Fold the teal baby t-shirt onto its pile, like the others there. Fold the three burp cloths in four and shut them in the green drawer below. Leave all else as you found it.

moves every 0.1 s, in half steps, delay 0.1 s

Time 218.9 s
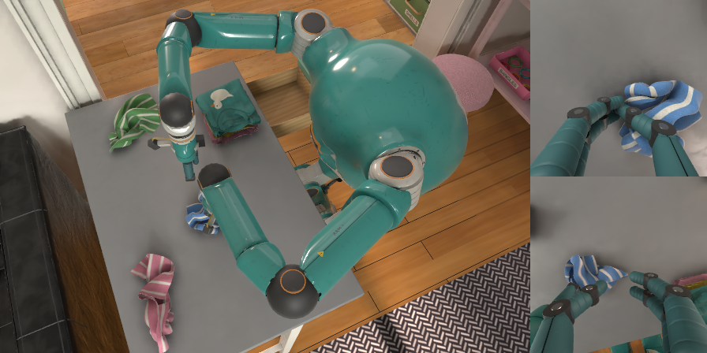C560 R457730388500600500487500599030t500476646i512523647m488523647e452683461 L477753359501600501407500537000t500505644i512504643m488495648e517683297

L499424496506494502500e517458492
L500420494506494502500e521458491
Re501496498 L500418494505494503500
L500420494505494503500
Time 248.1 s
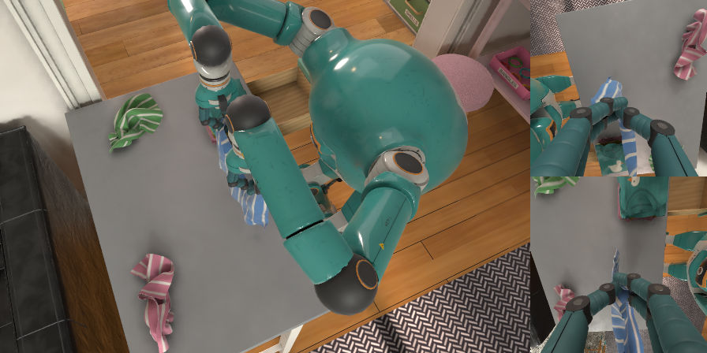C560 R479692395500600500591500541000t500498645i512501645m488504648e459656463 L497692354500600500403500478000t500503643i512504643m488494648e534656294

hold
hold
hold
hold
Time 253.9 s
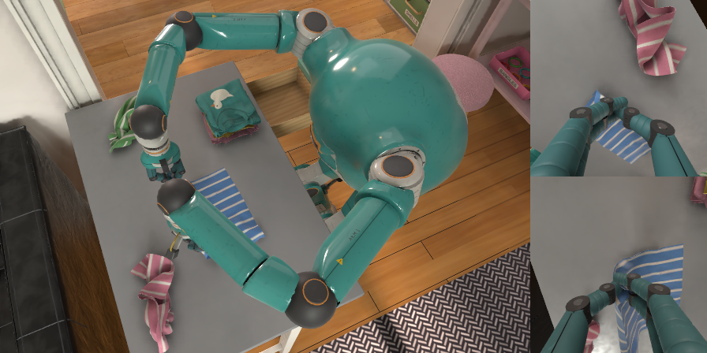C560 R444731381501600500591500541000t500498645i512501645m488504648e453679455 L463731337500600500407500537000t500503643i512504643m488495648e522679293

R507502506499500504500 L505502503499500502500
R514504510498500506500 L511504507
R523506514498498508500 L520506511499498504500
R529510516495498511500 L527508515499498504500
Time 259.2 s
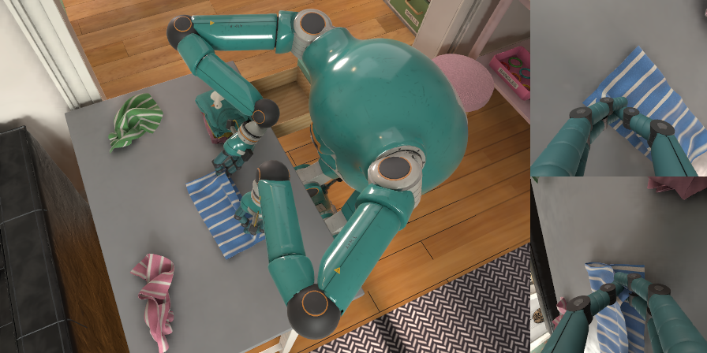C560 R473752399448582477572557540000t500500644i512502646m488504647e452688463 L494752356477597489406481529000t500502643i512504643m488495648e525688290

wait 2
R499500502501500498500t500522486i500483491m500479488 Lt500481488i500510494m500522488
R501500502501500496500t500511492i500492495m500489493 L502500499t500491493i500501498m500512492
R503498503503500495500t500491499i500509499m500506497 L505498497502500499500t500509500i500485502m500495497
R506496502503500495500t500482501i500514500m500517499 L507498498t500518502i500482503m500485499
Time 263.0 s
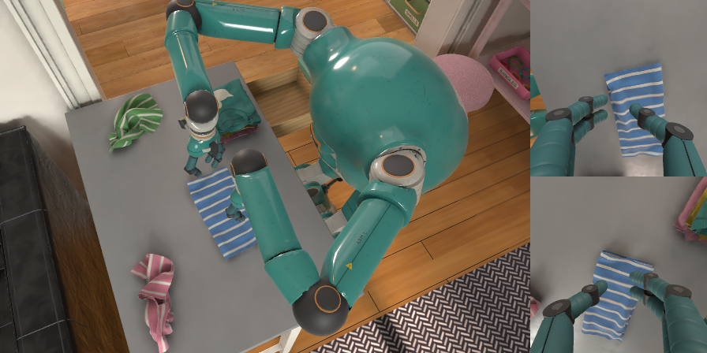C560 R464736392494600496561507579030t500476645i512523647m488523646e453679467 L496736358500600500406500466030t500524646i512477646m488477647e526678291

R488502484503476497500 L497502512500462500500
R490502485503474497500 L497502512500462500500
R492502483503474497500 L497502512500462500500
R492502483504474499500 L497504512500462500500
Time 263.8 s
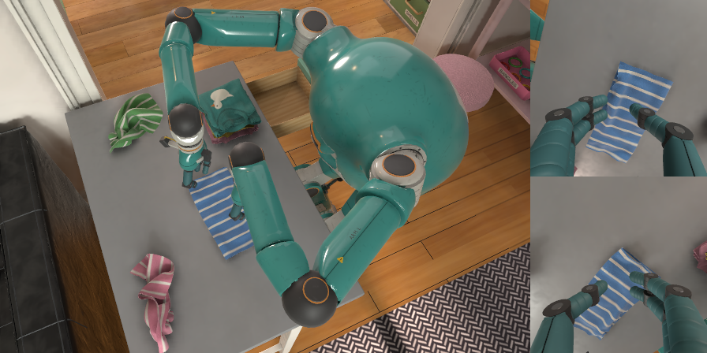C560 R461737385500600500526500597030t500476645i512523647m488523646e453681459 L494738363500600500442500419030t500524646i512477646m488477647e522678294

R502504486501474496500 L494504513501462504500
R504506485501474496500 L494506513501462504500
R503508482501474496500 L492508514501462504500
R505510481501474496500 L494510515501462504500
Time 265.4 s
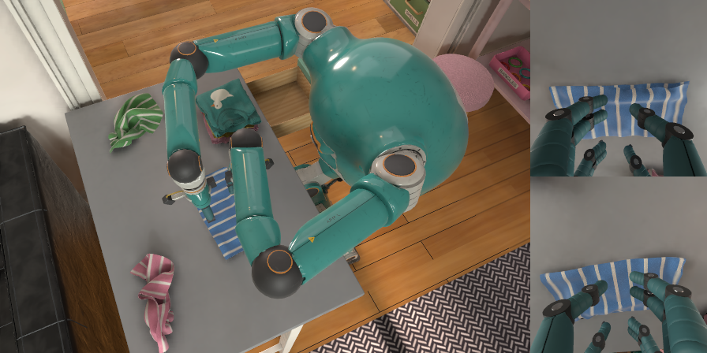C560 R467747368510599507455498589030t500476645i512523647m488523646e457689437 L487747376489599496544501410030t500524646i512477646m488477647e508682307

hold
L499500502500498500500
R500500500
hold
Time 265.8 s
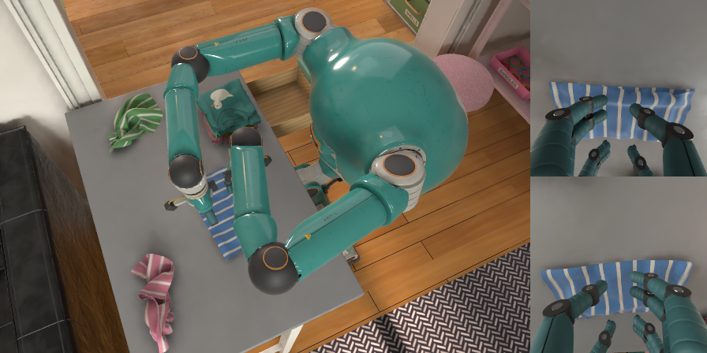C560 R468748367510599508453498588030t500476645i512523647m488523646e458689436 L486748377489599496548502412030t500524646i512477646m488477647e508682308

hold
R498504499 L499504498
R494508498 L495508497
R492514498 L495514495
R493518496 L495520495
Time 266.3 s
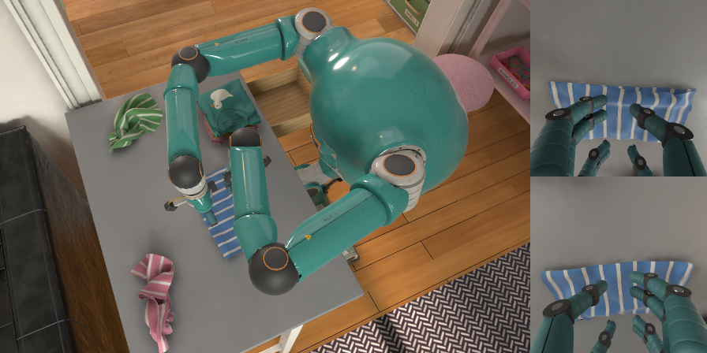C560 R467749366510599508453498588030t500476645i512523647m488523646e458690436 L486750376489599496548502412030t500524646i512477646m488477647e508684307

R497522497 L499522498
R500522500 L500522500
R503520503 L504520501
R505518503 L508518502
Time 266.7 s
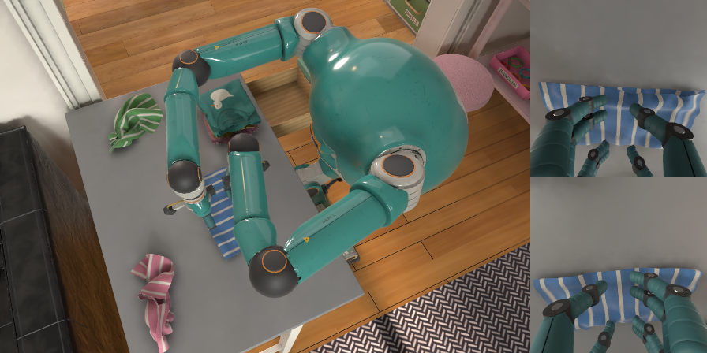C560 R467753366510599508453498588030t500476645i512523647m488523646e458692436 L485754376489599496548501412030t500524646i512477646m488477647e508686307

R506514502 L507512504
R504508501 L505508503
R504506501 Lt500501500
hold
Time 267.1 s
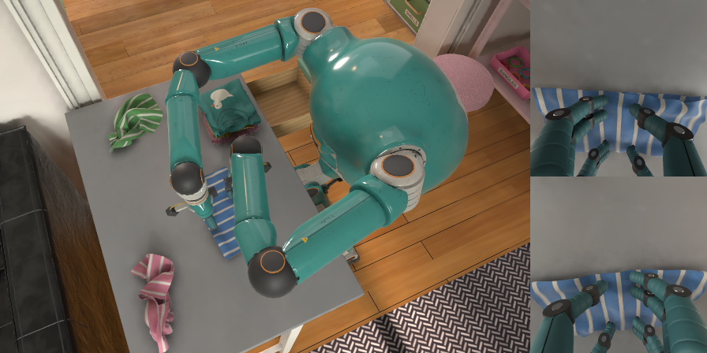C560 R467755366510599507453498588029t500476645i512523646m488523646e458693436 L486755377488599496548502412029t500523646i512478646m488477647e508687307

Lt500501500i500499501
L502506499
Rt500503500i500497500m500496500 Lt500496500i500502501m500504500
Rt500504500i500496500m500495500 Lt500495500i500504501m500505500
Lt500495500m500505500
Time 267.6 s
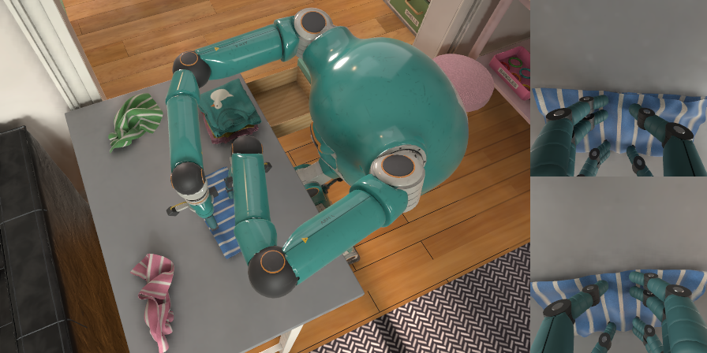C560 R468755366510599507453498588025t500479645i512521646m488520646e458693436 L487755377488599496548502412024t500521645i512479646m488480647e508687307

Rt500504500i500496500m500495500 L501508498t500495500i500504500m500505500
Rm500495500 Lt500495500i500504500m500505500
Rt500503501i500497501m500495500 Lt500495500i500504500m500505500
Rt500503501i500497501m500495500 Lt500495500i500504501m500505500
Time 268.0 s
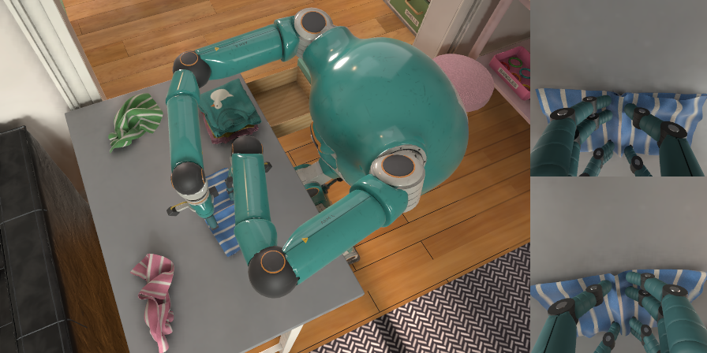C560 R468755366510599507453498588016t500483645i512518646m488515647e458693436 L487755377488599496548502412014t500515645i512483646m488486647e508688307

Rt500504500i500496500m500495500 Lt500495500i500503501m500505500
Rt500505500i500495500m500495500 Lt500496500i500503501m500505500
Rt500505500m500495500 Lt500495500i500499501m500505500
Rt500504500i500496500m500495500 Lt500495500m500505500
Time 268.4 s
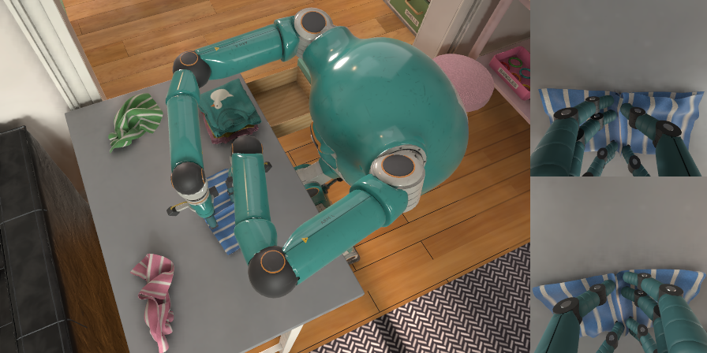C560 R468755366510599507453498588005t500489645i512513646m488508647e458693436 L487755377488599496548502412004t500509645i512485646m488492647e508687307

Rt500504500i500496500m500495500 Lt500495500m500505500
Rt500504501m500495500 Lt500495500m500506500
Rt500504501i500496501m500494500 Lt500499499m500507499
Rt500503500m500494499 L501508498t500494497i500504499m500507497
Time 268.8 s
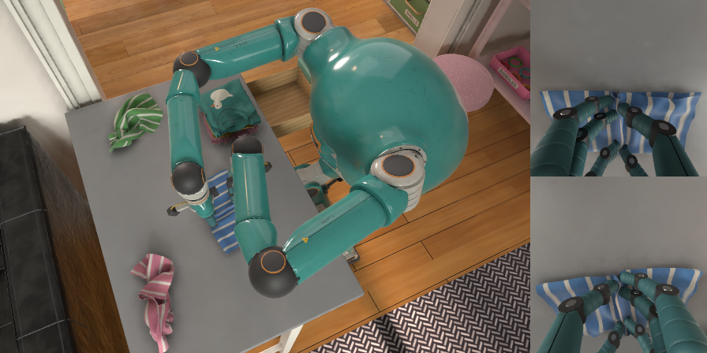C560 R468755366510599507453498588000t500491646i512510647m488506648e458693436 L487755377488599496548502412002t500508646i512484646m488493648e508687307

R498508501t500500499i500495500 Lt500484492i500512496m500514493
Ri500494500 Lt500475486i500518493m500520489
Ri500494500m500496498 Lt500474485i500518493m500522488
Ri500495500
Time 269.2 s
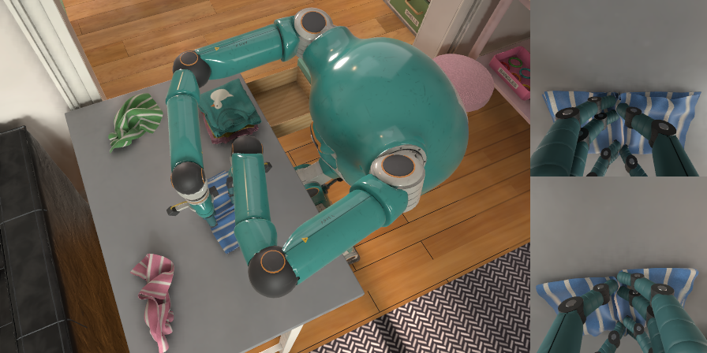C560 R468755367510599507453498588000t500489646i512505647m488504648e458693436 L486755377488599496548502412000t500506645i512489645m488494648e508687307

Rt500506497i500497498m500493497 Li500516493
Rt500516493i500491495m500486494
Rt500524487i500484491m500480489
Rt500526486i500482491m500478488
Ri500483491
Rt500524486
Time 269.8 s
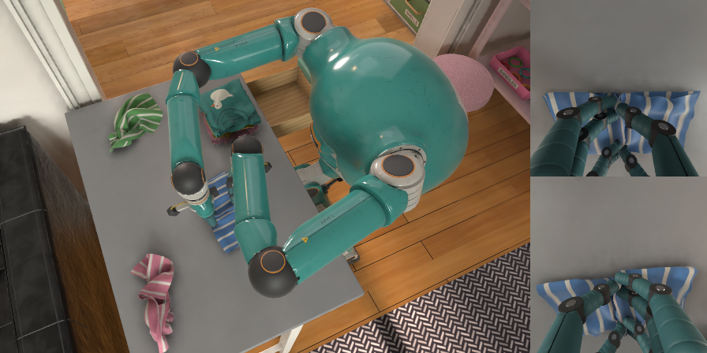C560 R468755366510599507453498588000t500491645i512503646m488503647e458693436 L486755377488599496548502412000t500506645i512489645m488494648e508687307

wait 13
R498494499 L502496499
R498482499 L502482499
R496462499 L500462500
R498444499 L500446500
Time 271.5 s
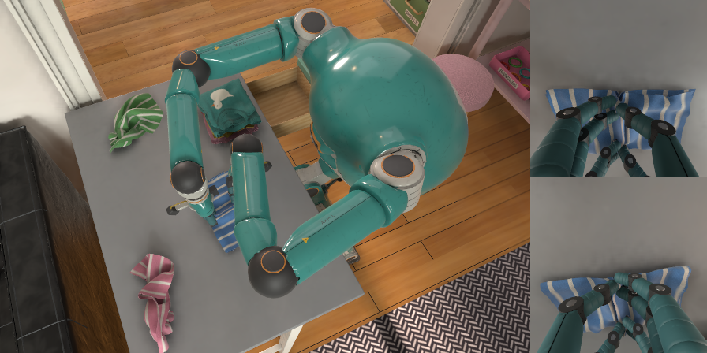C560 R468752366510599508453498588000t500492645i512503645m488503647e458691436 L486751377489599496548502412000t500506645i512489645m488494648e508685307

R498436499 L502440501e507454498
R496432499 L502436501e506454500
R496432499 L499434502
R496434499 L500434500
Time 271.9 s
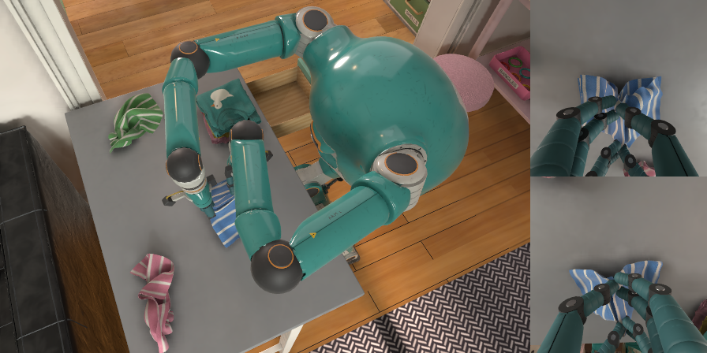C560 R468738367510599508452498588000t500492645i512503645m488503647e458684436 L487738377489599496548502412000t500506645i512489645m488494648e509676307

R497428497 L500432500
R498432499 L502436501
R499430498 L502434501
R496430499 L502434501
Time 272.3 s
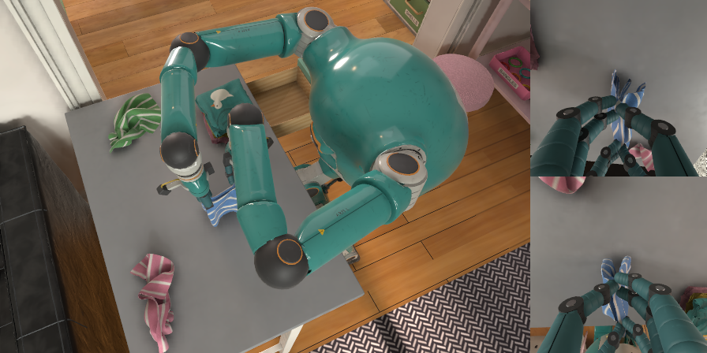C560 R468724366510599508452498588000t500492645i512503645m488503647e459676436 L487724376489599496548502412000t500506645i512489645m488494648e511669307

R496430499e513446499 L501434502
R496432499e515440498 L501434502
R497436497e516450494 L501438502
R496444499e516456496 L502448501
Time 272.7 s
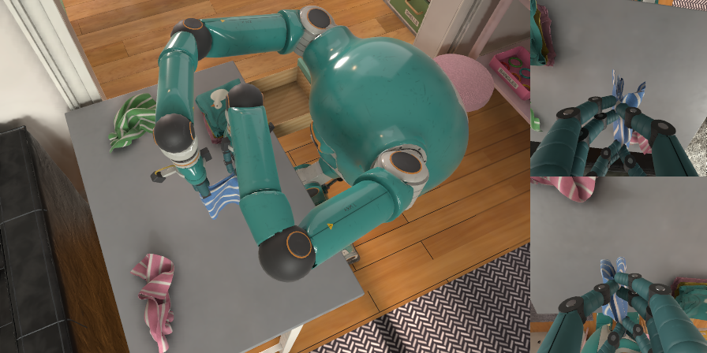C560 R468710366510599508452498588000t500491645i512503645m488503647e462666435 L487710377488599496548502412000t500506645i512489645m488494648e513662308

R494456498e513464497 L502460501
R494470498e511472499 L503474503
Re506484500 L501488502
R496494499
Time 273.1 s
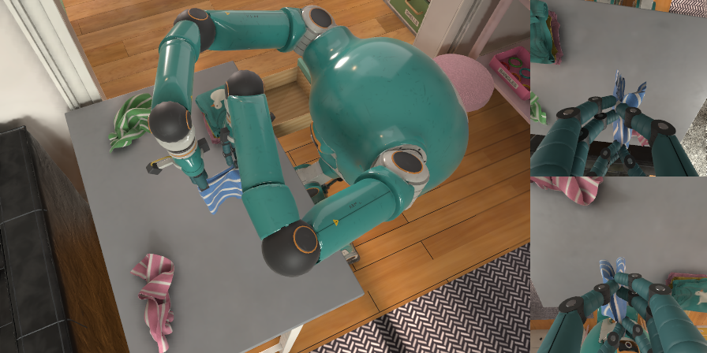C560 R468704366511599508452498588000t500491645i512503645m488503647e464660435 L487704376488599496548502412000t500506645i512489645m488494648e514659309

hold
L503502503
hold
hold
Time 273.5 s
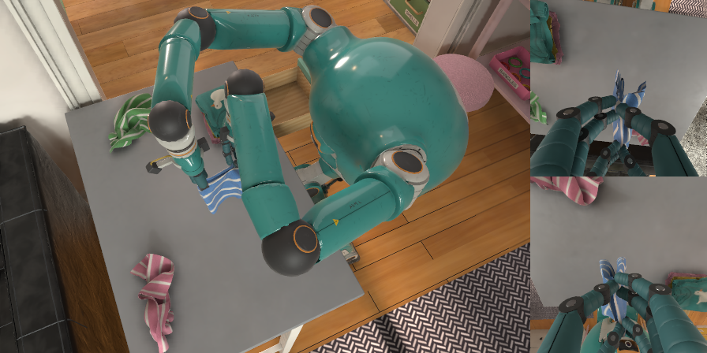C560 R468704366511599508452498588000t500491645i512503645m488503647e464660435 L487704377488599496548502412000t500506645i512489645m488494648e514659309

hold
hold
hold
hold
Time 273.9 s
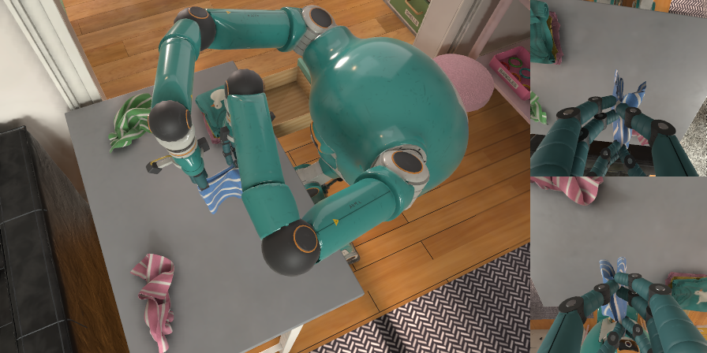C560 R468704366511599508452498588000t500491645i512503645m488503647e464660435 L487704377488599496548502412000t500506645i512489645m488494648e514659309

hold
hold
hold
hold
R492498506499506502500 L500500506500506500500
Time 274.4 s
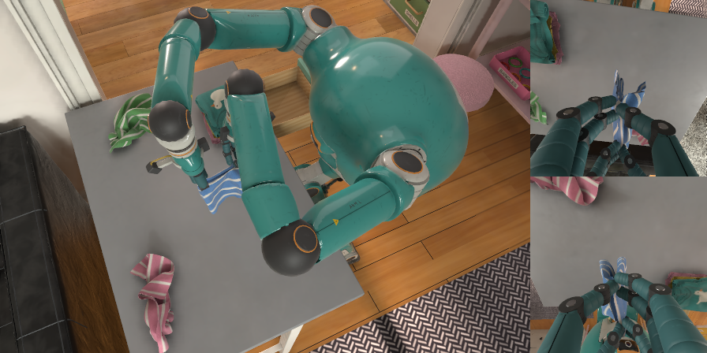C560 R468704366511599508452498588000t500491645i512503645m488503647e464660435 L487704377488599496548502412000t500506645i512489645m488494648e514659309

R490496516500512500500 L499498510500512500500
R486494523498518499500 L496496515501516498500
R484492529498522501500 L495496517501520498500
R483492535498524501500 L495496519500522500500
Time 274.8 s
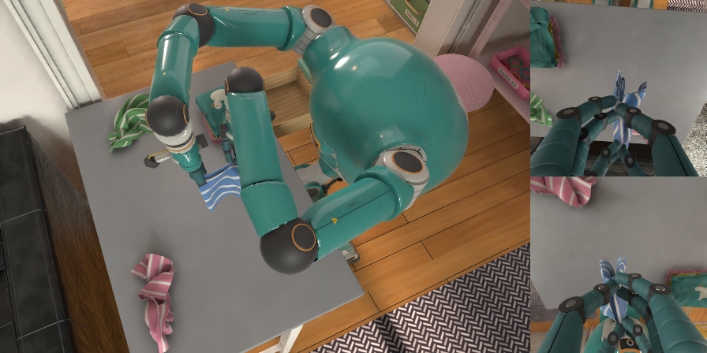C560 R466703370511599507460498592000t500491645i512503645m488503647e462659440 L486703379488599497540502408000t500506645i512489645m488494648e512659311

R484492537500526500500 L494494521500526500500
R483490541500528500500 L492494523500528500500
R481490542500530500500 L492494523500528500500
R482490545498530499500 L490492522498530499500
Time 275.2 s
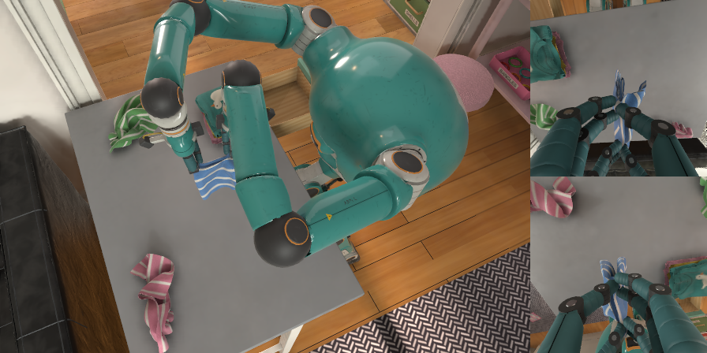C560 R463701378512599504478498598000t500492645i512503645m488503647e460658450 L484701383488599499522502402000t500506645i512489645m488494648e509660314

R482490545498530499500 L490492522498530499500
R484490545500530500500 L489492524500530500500
R486490546500530500500 L488492522500530500500
R486490544499530502500 L488494522500528500500
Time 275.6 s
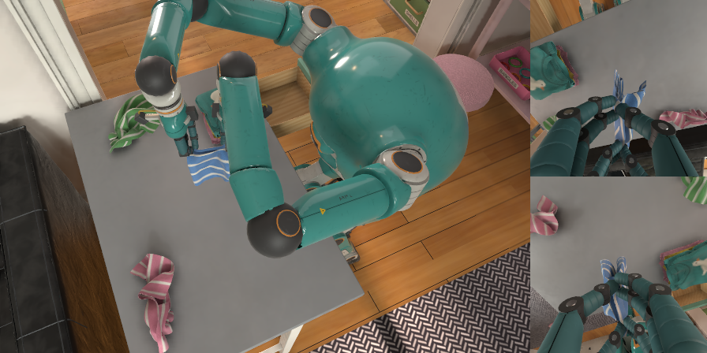C560 R460700388513599501499499600000t500492645i512503645m488503647e458658461 L482699388488599501500501400000t500505645i512489645m488494648e506660318

R487490540499528502500 L489494520500526500500
R488492536500524500500 L489494518500524500500
R489492534500522500500 L490496516498522499500
R490494528500520500500 L490498514498518499500
